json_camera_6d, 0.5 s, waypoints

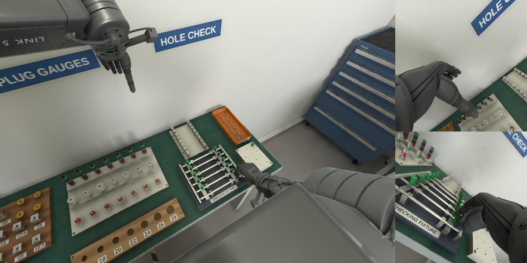R 165 180 699, -18 42 89, -47 -83 29, 7, tips 12 28 105, 18 49 106, 3 47 105, -8 34 55, -18 33 50. L -189 -143 468, 0 62 78, 48 69 -55, 81, tips 13 10 103, 18 -89 104, 3 -90 105, -11 -90 102, -24 -88 86. Base. Head -29 52. Camera 1556, 0 -62 -79
{"right": {"position": [0.165, 0.180, 0.699], "rotation": [-0.864, 0.363, -0.348, -0.468, -0.834, 0.293], "gripper": 0.007, "thumb": [0.012, 0.028, 0.105], "index": [0.018, 0.049, 0.106], "middle": [0.003, 0.047, 0.105], "ring": [-0.008, 0.034, 0.055], "little": [-0.018, 0.033, 0.050]}, "left": {"position": [-0.189, -0.143, 0.468], "rotation": [0.878, -0.375, 0.297, 0.478, 0.688, -0.546], "gripper": 0.081, "thumb": [0.013, 0.010, 0.103], "index": [0.018, -0.089, 0.104], "middle": [0.003, -0.090, 0.105], "ring": [-0.011, -0.090, 0.102], "little": [-0.024, -0.088, 0.086]}, "base": [0.000, 0.000, 0.000], "head": [-0.499, 0.901]}

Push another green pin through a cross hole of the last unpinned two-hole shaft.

{"right": {"position": [0.164, 0.171, 0.691], "rotation": [-0.866, 0.367, -0.341, -0.475, -0.818, 0.325], "gripper": 0.000, "thumb": [0.014, 0.035, 0.103], "index": [0.016, 0.041, 0.103], "middle": [0.003, 0.047, 0.105], "ring": [-0.008, 0.034, 0.055], "little": [-0.018, 0.033, 0.049]}, "left": {"position": [-0.188, -0.143, 0.468], "rotation": [0.878, -0.375, 0.297, 0.478, 0.688, -0.546], "gripper": 0.081, "thumb": [0.013, 0.010, 0.103], "index": [0.018, -0.089, 0.104], "middle": [0.003, -0.090, 0.105], "ring": [-0.011, -0.090, 0.102], "little": [-0.024, -0.088, 0.086]}, "base": [0.000, 0.000, 0.000], "head": [-0.498, 0.900]}
